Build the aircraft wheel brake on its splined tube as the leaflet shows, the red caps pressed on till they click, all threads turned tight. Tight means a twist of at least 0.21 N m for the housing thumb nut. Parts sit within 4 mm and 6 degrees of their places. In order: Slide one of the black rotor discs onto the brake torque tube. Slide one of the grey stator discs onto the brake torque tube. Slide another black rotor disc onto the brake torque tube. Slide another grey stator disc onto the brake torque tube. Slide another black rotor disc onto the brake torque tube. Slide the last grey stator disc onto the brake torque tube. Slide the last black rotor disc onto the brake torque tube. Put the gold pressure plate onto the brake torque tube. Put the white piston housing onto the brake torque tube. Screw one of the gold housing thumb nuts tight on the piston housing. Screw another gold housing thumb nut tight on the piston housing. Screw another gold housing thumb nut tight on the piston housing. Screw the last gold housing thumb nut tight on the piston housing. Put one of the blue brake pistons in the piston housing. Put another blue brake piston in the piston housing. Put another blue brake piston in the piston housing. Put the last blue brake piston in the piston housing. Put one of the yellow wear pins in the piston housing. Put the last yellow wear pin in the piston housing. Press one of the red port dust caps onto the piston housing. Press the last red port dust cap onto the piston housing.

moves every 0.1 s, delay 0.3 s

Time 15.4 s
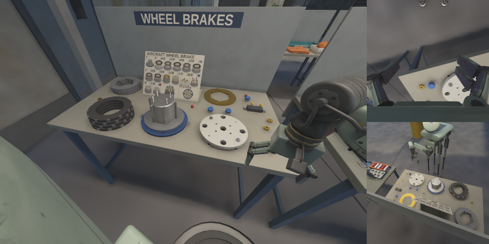C541 R565591300500600500415500552120e591555217 E532542

hold
R500499501
R499496505502502501500
R498489511504506502500
R497482518506509503500e502497510
R495474525508512505500e503496515
R492466531510515508500e503494518
R488456537512518510500e503492521
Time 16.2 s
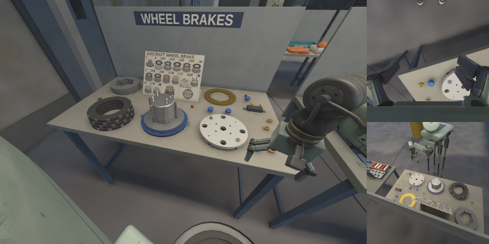C541 R565589302499600503417497556120e591555218 E532542

R484447539514520514500e502492523
R480437541515521518500e502492526
R477428539514521522500e501491529
R472418536513521527500e499489531
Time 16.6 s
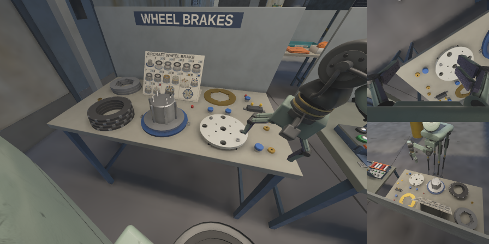C541 R561575315490598518433480571120e593552226 E532542

R468408531512520533500e498490532
R466400523510517538500e497491533
R465393512507513544500e496492536
R465389499503506549500e495494538
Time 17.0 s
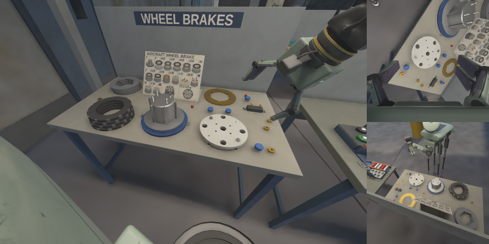C541 R551543332470585543469449580120e593547238 E532542

R467383483498497554500e493496542
R475383467493486556500e491500545
R491392456490476554500e489503547
R510404450487468551500e488507548
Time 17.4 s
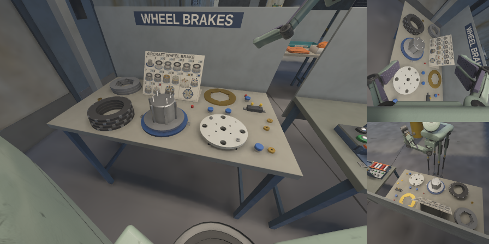C541 R536498337437551558522440577120e591542254 E532542

R529420451486463546500e487509546
R545436458486461539500e484510544
R556452468487461533500
R561465479488462529500
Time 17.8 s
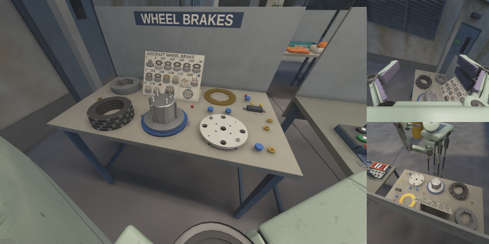C541 R532451320404493529529478593120e585541273 E532542

R561477490490464524500
R557486498492468520500
R550493504493472516500
R540497507495478512500e487506520
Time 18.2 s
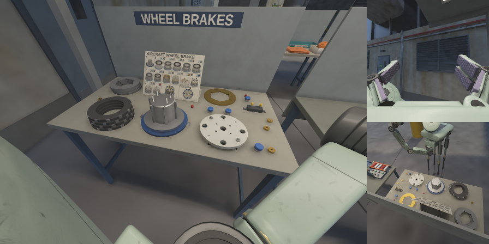C541 R554429305417447482478502598120e579544289 E532542

R527499506497485508500
R515501504499492505500
hold
R502500501500499501500
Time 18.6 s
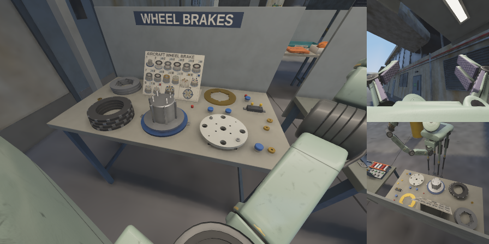C541 R576425306445427460440502580120e573546298 E532542

hold
hold
R500500499
R501501496501499500500
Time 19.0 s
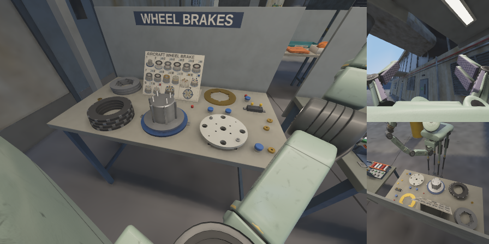C541 R580425307451424457434500575120e572547300 E532542

R504504489504495500500
R509509479509489501500
R515515470513483502500
R525524462518478503500
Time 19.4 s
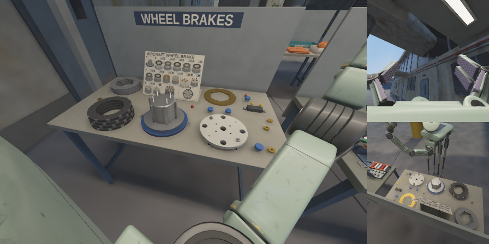C541 R580425306452424456433499575120e572547300 E532542

R535536459523474505500e486506517
R547551461528471507500e484506519
R559568469533468509500e479506521
R566586485537467512500e474506523
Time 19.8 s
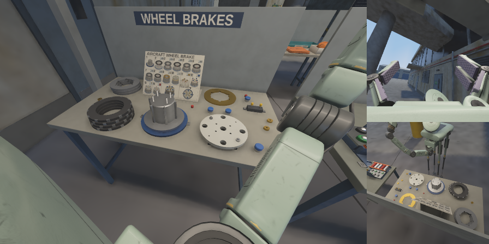C541 R587432294467434433418485555120e568548305 E532542

R567604505541467516500e471507523
R562621527544467521500e467507524
R546625545544469525500e463502523
R527618552543472528500e460495519
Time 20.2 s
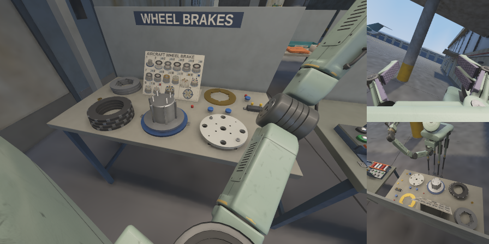C541 R611460281512471405408460501120e560552314 E532542

R506596547538477528500e461485512
R493583544534480528500e461479508
R483572544528482527500e464478504
R474568548525483526500e465479502
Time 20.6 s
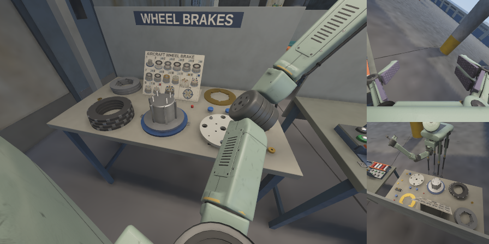C541 R631511296550539423439453436120e545555323 E532542

R468561549522485525500e469481499
R462555548519486524500e472484499
R459547544516486522500e475487498
R460538537512488519500e479489497
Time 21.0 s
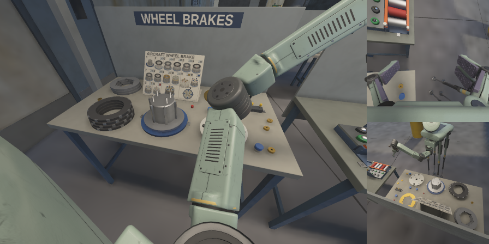C541 R625544316540584464477471407120e529547326 E532542

R464531532510491516500e482490497
R472521523507494512500e486492497
R479513515505495508500
R488507508502497505500
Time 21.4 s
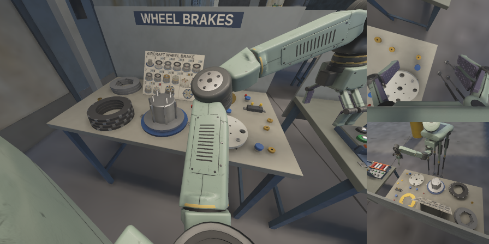C541 R608566336514599492503492400120e517541326 E532542

hold
hold
R501500499
hold
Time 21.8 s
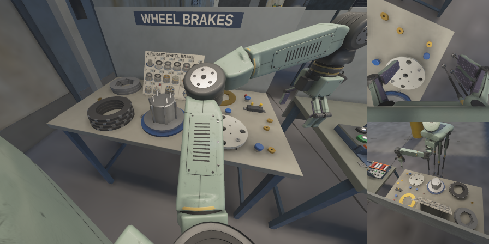C541 R598573343501600500512500401120e513539325 E532542

hold
B501502502
B503506504
B505510507
B506513510
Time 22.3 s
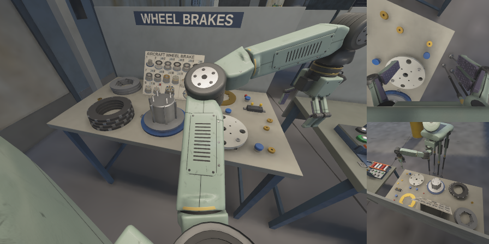C541 R598573343501600500511500401120e513539325 E532542

B507517512
B509520514
B511523517
B513526519
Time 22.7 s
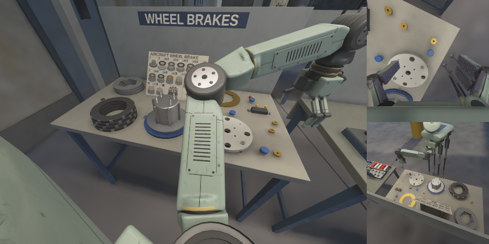C541 R598573343501600500511500401120e513539325 E532542

B513529521
B514532523
B515534525
B517537526
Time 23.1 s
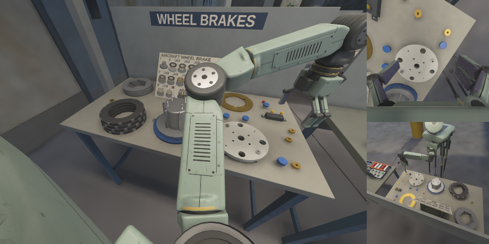C541 R598573343501600500511500401120e513539325 E532542

B518539528
B518540529
B518542530
B519544532
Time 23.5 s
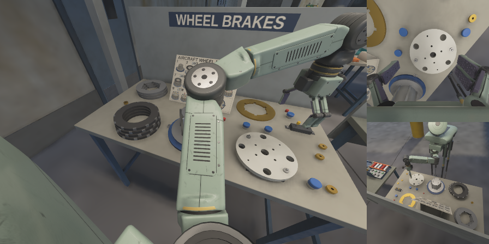C541 R598573343501600500511500401120e513539325 E532542

B520544532
B520544532
B520545532
B520546533
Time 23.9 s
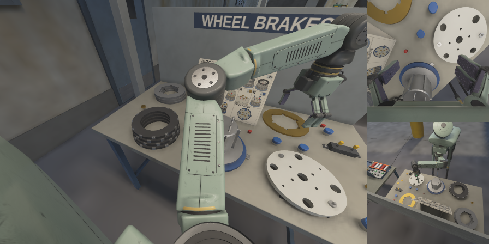C541 R598573343501600500511500401120e513539325 E532542

B520546533
B520544532
R501500499501500500500 B519543531
B519542530
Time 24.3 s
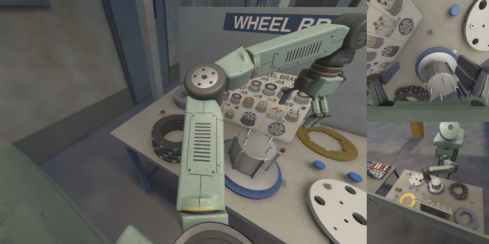C541 R598573343501600500511500401120e513539325 E532542

B518541530
B517539528
B517537527
B516534525
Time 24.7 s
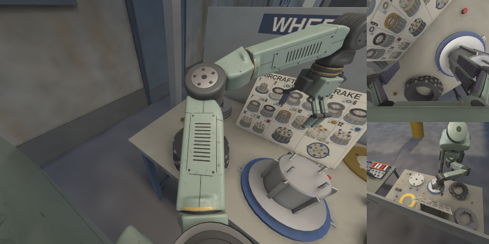C541 R598573343501600500511500401120e513539325 E532542

B515532524
B513530522
B512526519
R500499499 B511523516
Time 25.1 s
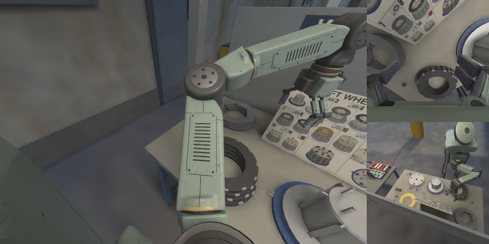C541 R598573343501600500511500401120e513539325 E532542

B509520514
B508517512
B506514510
B505510508
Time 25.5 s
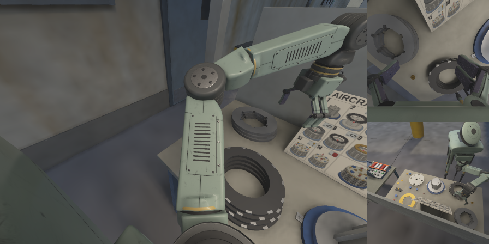C541 R598573343501600500511500401120e513539325 E532542

B503506505
hold
hold
hold
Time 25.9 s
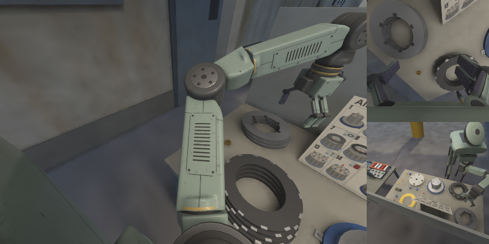C541 R598573343501600500511500401120e513539325 E532542

hold
hold
E494500
E475499
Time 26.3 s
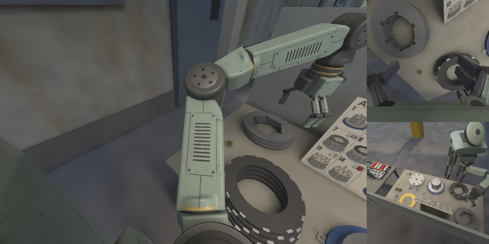C541 R598573343501600500511500401120e513539325 E532542

E445499
E412498
E383497
E363497
E354497
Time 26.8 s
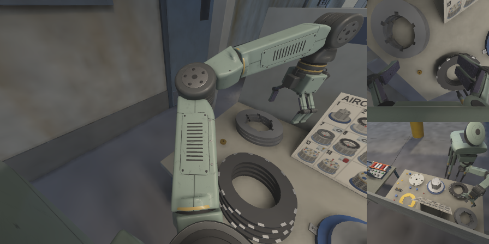C541 R587573351501600501520500402120e504539326 E526542

E359497
E375497
E403497
E437498
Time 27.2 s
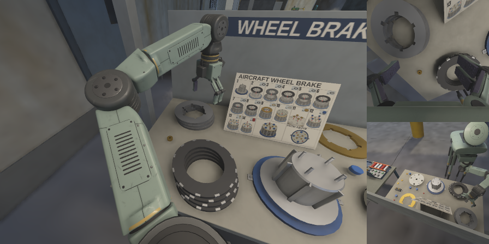C541 R512573379501600501568500427120e454539314 E495541

hold
hold
hold
hold
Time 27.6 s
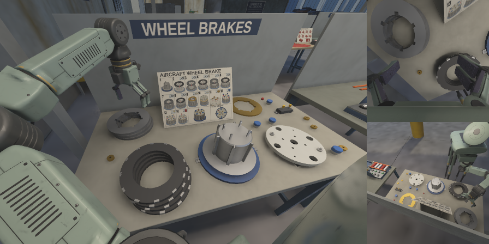C540 R443573368500600501594500466120e420539284 E468540

hold
hold
R507504494500498500460
R515509487500495501460
R525514479500491501460
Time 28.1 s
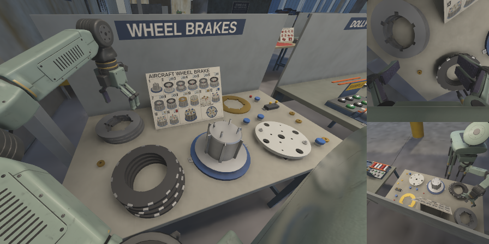C540 R436573365500600501595500470120e418539281 E466540

R533518473500488501460
R539521468499486502460e491508489
R542523466499485502464e492509492
R543524465499485501500e495506494
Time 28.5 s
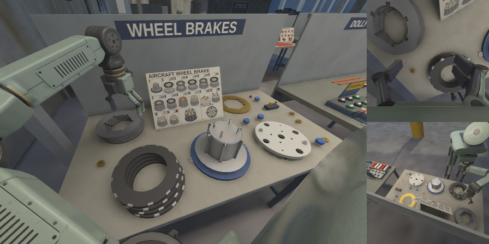C540 R445578359498600502598502480106e416539276 E466540

R544524464499484501500e495509500
R544524464499484501500e499504503
R543523465499485501500e501504508
R541522466499486502500e501508513
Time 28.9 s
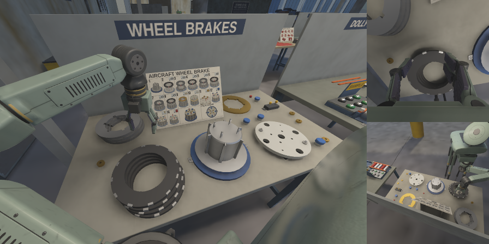C540 R463588344495600500600505502070e413541272 E466540

R537520470499487501500e504504515
R527515479499490500500e504505514
R518510486499494500500e501511514
R509505493500497500500e500510509
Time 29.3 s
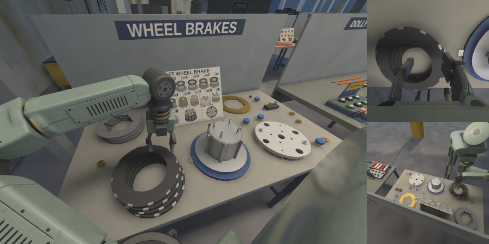C540 R481598329492600499597508524066e413543275 E466540

hold
hold
hold
hold
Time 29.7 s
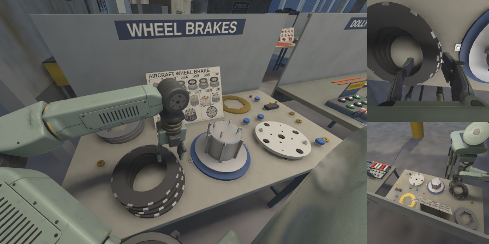C540 R488602323491600498594509532066e414546280 E466540

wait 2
R503509500500500500494
R505518500
R504521500
R502519500
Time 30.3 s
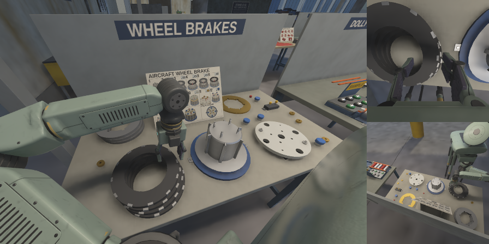C540 R487601324491600498594509532066e414546280 E466540

R500511500500501500500
hold
R500500500
hold
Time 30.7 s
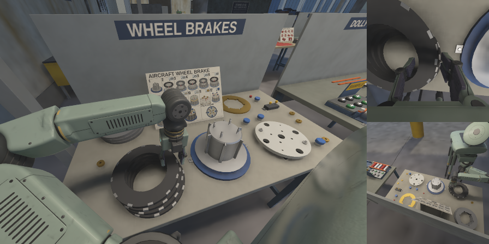C540 R489610324491600498594509532060e415548282 E466540

R500500500500500500473
hold
hold
hold
hold
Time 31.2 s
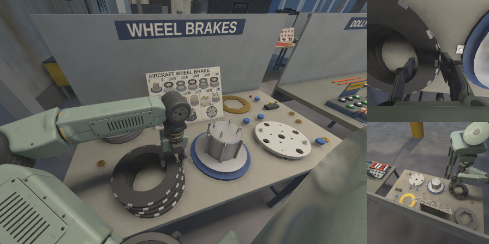C540 R489611324491600498595509531059e414549283 E466540

hold
hold
hold
hold
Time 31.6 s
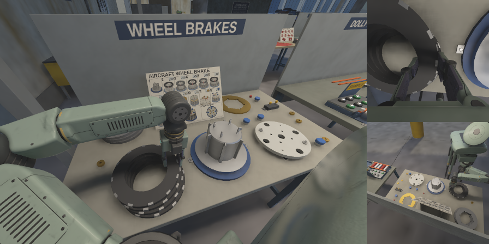C540 R489611324491600498595509531043e414549283 E466540

R500499500
R500497500500500499500
R499490500501500495500
R497482499503500490500
R494472498505500485500
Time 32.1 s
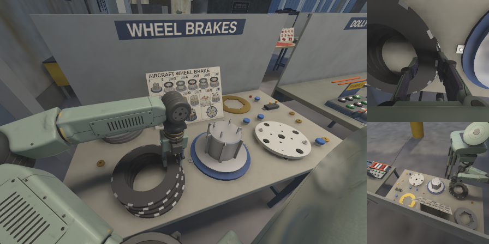C540 R489610324491600498595509531043e414549283 E466540

R491463497506500482500e477526462
R491457497506500483500
R496456497504501487500
R513461499501508494500
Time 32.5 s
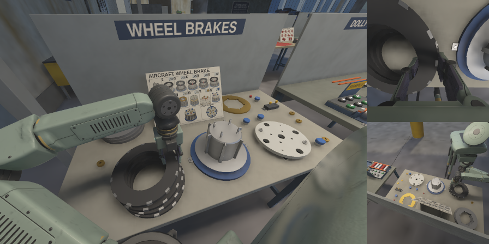C540 R488603323505600502595495531043e409553274 E466540

R529469502499516500500
R535476503499524502500
R533481502500527502500
R533481501500528501500
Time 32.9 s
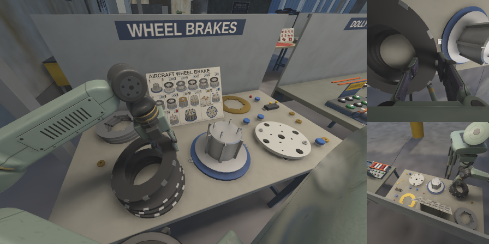C540 R487586322527596508593472526043e405560266 E466540

R535480501500528501500e530490546
R537478502501528502500e534489546
R537478502501527502500
R534480501501527501500
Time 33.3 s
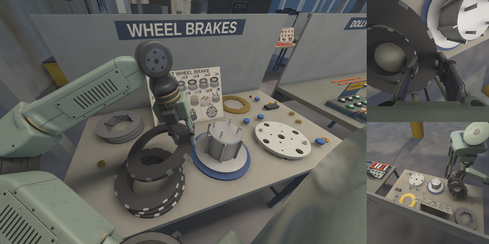C540 R502577323527596496595473488043e414555285 E466540

R531482501500526501500
R535481502501524501500
R540480503501522502500
R541482502502524502500
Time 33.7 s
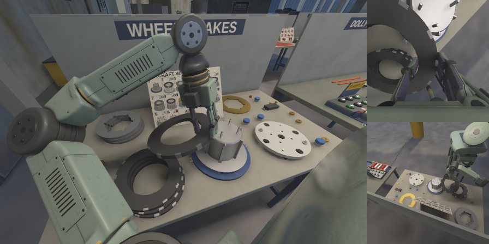C540 R518568324523596486581473449043e429551303 E466540

R539488502502526501500
R535498502501525500500
R529507502501521500500e534500513
R518514502502513501500e515496503
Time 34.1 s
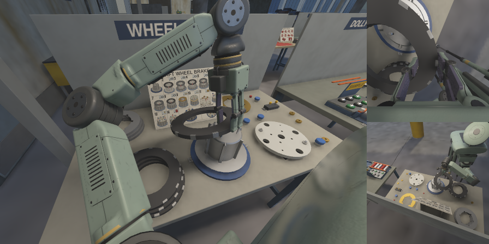C540 R534561325515596478556473422043e449546317 E466540

R507515501e500496498
R500509500e495498498
R499503501502499500500e497499499
Re499498499
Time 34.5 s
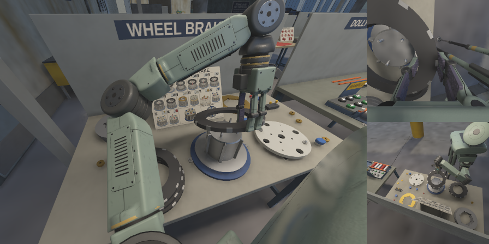C540 R547563326508596473528472408043e464545323 E466540

R500498500503500501500
hold
hold
hold
